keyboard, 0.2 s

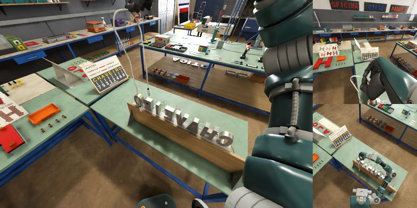R -72 31 362, -52 83 -21, -44 -4 90, 0, tips 18 37 106, 19 51 108, 6 44 66, -10 42 59, -21 41 54. Base. Head -11 46. Camera 795, 0 72 70, 100 0 0

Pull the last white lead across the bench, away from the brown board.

> w2 B -5 -2 0.5
